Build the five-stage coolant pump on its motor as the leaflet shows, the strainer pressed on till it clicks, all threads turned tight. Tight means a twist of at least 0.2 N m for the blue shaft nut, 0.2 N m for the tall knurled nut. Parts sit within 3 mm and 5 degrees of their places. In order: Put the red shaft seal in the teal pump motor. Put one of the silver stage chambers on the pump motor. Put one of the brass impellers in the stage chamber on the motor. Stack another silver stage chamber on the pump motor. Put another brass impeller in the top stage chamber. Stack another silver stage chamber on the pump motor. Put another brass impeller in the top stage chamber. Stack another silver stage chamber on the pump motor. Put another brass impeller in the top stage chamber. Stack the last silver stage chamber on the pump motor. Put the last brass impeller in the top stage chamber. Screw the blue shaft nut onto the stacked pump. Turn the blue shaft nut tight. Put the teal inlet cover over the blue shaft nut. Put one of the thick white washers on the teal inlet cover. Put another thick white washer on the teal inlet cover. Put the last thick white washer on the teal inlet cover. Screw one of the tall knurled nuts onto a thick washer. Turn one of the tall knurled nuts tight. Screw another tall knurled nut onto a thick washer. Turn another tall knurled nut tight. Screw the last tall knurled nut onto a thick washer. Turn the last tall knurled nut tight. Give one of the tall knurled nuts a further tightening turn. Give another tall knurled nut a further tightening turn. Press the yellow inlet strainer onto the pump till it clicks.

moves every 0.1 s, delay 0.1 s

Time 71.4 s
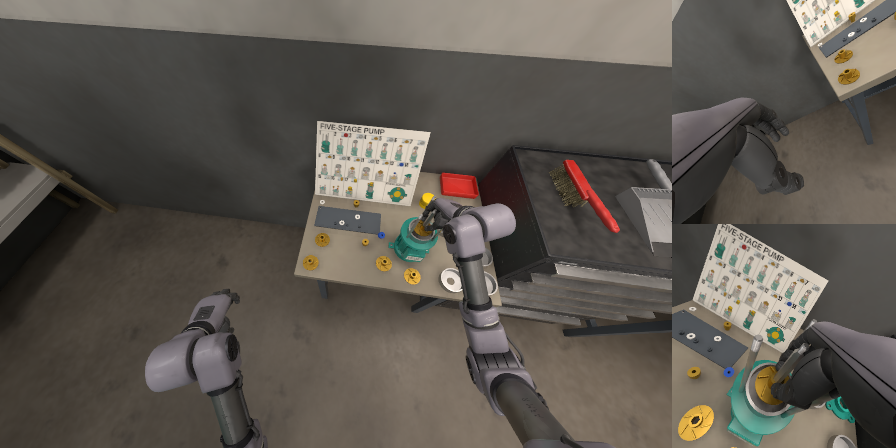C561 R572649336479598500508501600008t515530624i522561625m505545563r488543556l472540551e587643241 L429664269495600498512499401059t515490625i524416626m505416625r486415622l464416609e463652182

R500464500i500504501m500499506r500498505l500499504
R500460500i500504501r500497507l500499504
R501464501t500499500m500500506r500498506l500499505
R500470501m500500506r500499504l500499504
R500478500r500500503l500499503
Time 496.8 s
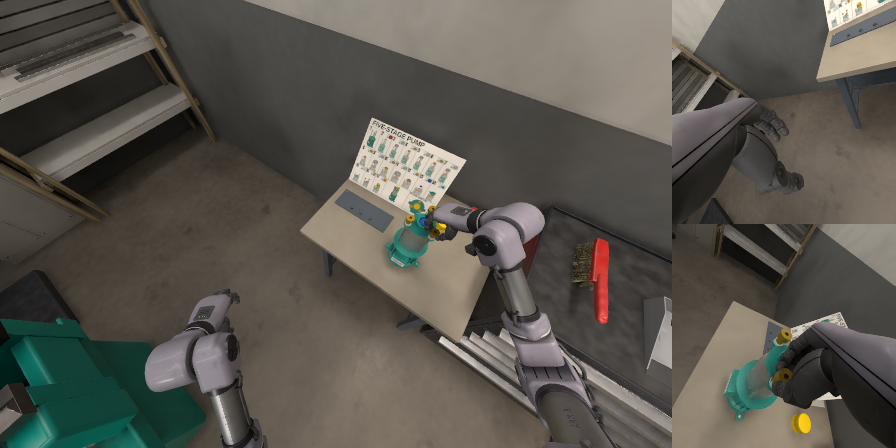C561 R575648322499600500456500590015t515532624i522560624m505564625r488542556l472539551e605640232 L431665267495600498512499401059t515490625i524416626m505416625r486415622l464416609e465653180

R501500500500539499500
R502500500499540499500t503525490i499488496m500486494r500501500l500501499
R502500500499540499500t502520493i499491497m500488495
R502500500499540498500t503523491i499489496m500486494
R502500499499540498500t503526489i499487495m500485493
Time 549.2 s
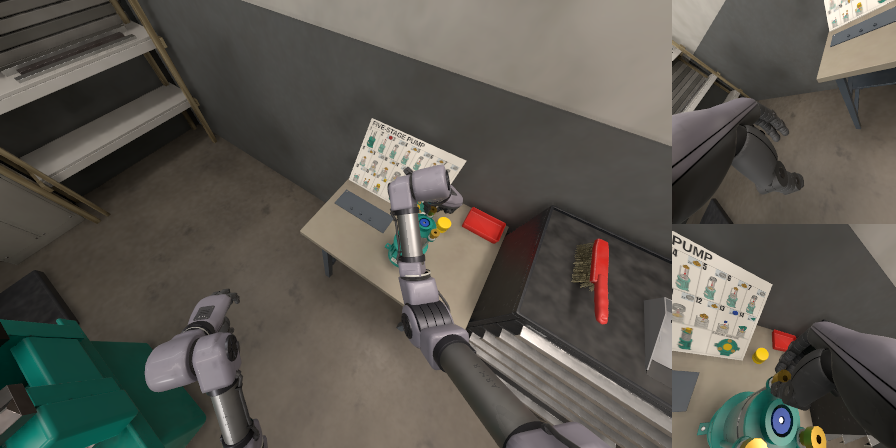C561 R578648344500600501590500543015t516530624i521558624m505562625r488543555l472540551e553637260 L431665267495600498512499401059t515490625i524416626m505416625r486415622l464416609e465653179

R502500497499505500500
R502500497500506500500
R502500497500508500500
R502500497499511500500
R502500497499512500500
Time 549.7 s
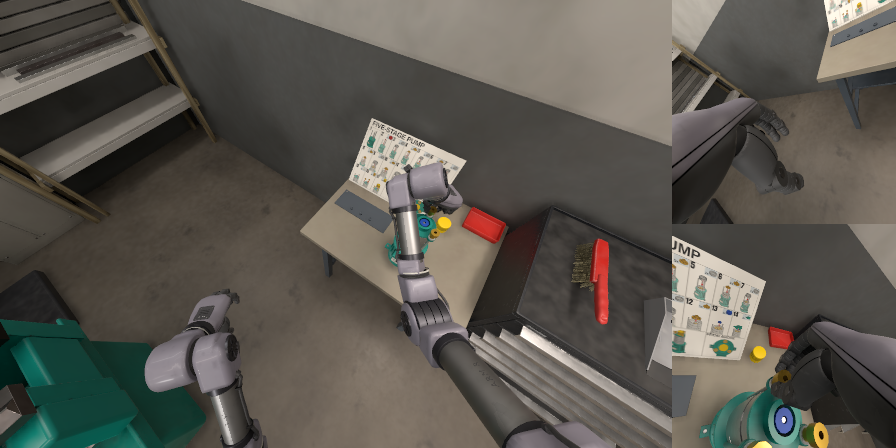C561 R578648344500600501593500536015t515530624i521558624m505562625r488543555l472540551e553636261 L431665267495600498512499401059t515490625i524416626m505416625r486415622l464416609e465653179

R501500497499512500500
hold
R501500497500504500500
hold
Ri499486494m500477488
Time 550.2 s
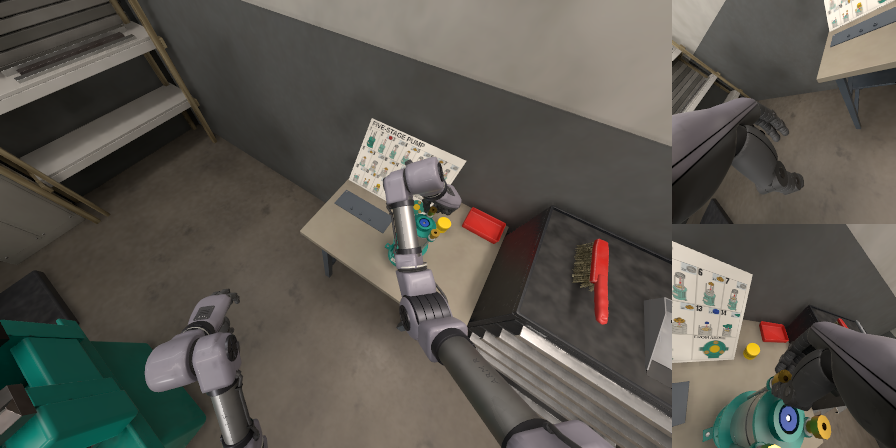C561 R578648344500600501597500524015t514530624i521557624m505563625r488543555l472540551e552634263 L431665267495600498512499401059t515490625i524416626m505416625r486415622l464416609e465653179

R500500499500500500500
hold
hold
hold
R500500500500500500500
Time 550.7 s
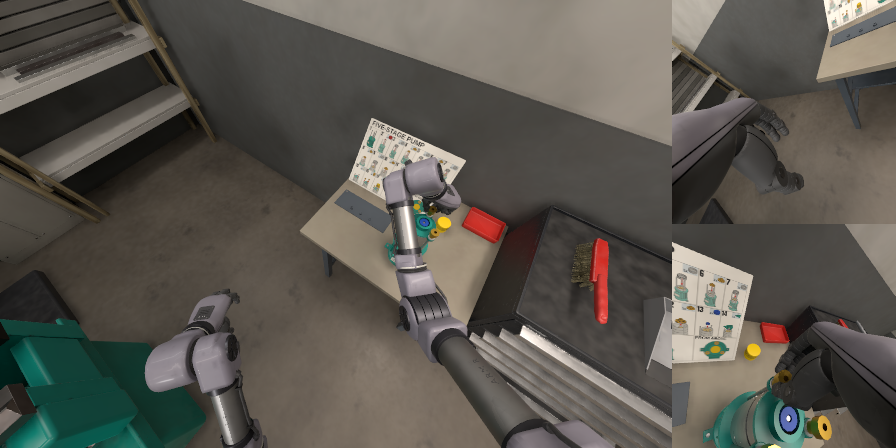C561 R578648344500600501597500525015t514530624i521557624m505563625r488543555l472540551e552634264 L431665267495600498512499401059t515490625i524416626m505416625r486415622l464416609e465653180

hold
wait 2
Rt511536484i499488495
Rt505518494i499494497m500489495
Rt499500500i500500499m500499500
Rt500499500i500501500m500501500
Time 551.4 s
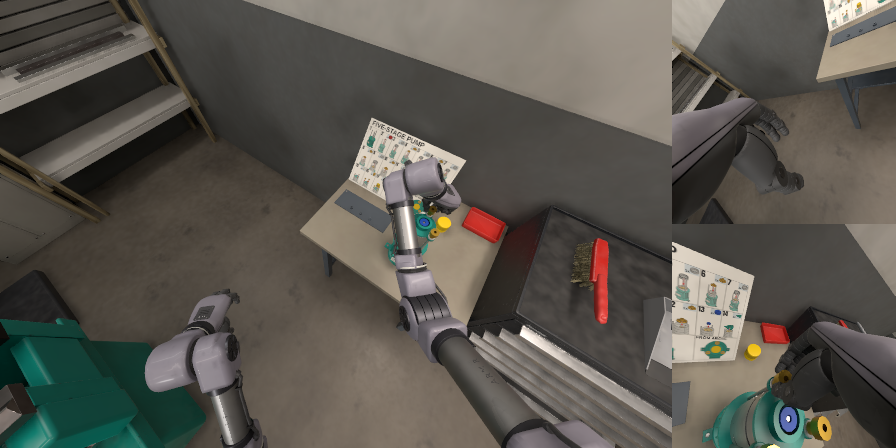C561 R578648344500600501597500526016t514529624i521557624m505563625r488543555l472540551e552634264 L431665267495600498512499401059t515490625i524416626m505416625r486415622l464416609e465653180

R500500499
Rt501500499i500501500
Rt501500500i500501500m500501500
Rt501496499i501506500m500505499r500500501l500500501
Rt501494500i501511500m500508499r500499505l500499504
Rt501496501i501511501m500505500l501498505
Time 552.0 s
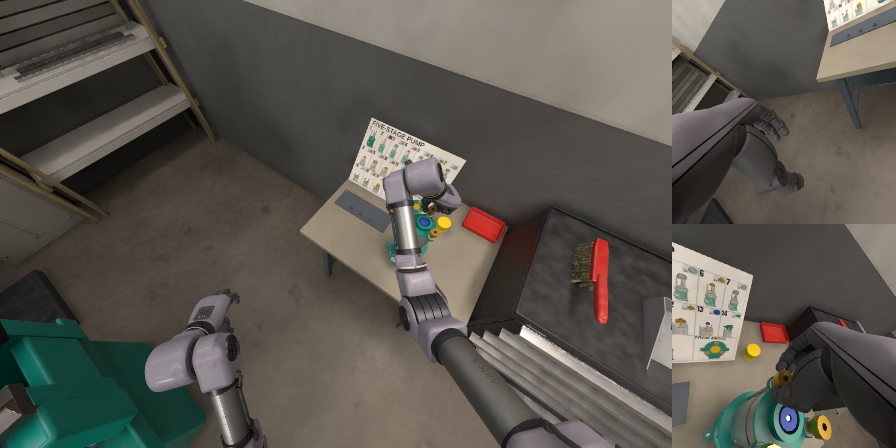C561 R578648344500600501597500525025t515525623i522563624m505568625r488543556l472540551e552634264 L431665267495600498512499401059t515490625i524416626m505416625r486415622l464416609e465653180

Rt500499501i500505501m500501500r500499505l501498506
Rr500499505
Rt500501500m500499500r500499505l500500503
hold
hold
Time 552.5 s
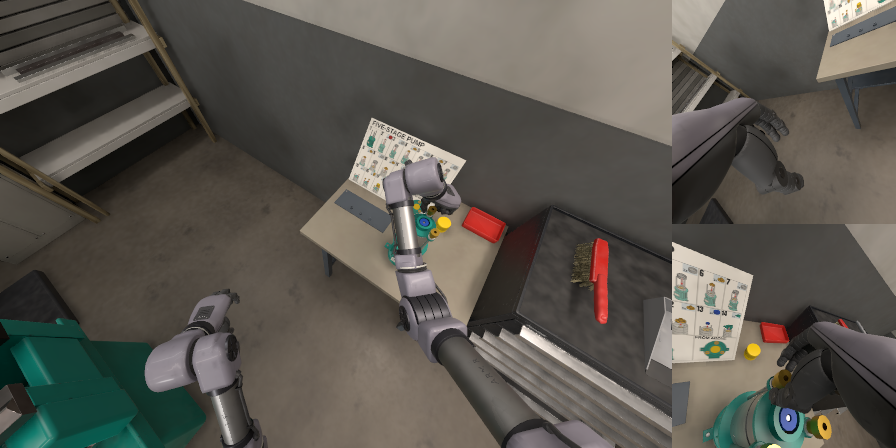C561 R578648344500600501597500525032t515523624i523570625m505570625r489540565l473538559e552634264 L431665267495600498512499401059t515490625i524416626m505416625r486415622l464416609e465653180

R501496498500502500500
R502491497499503500500
R501487498
R501486499
R500489500
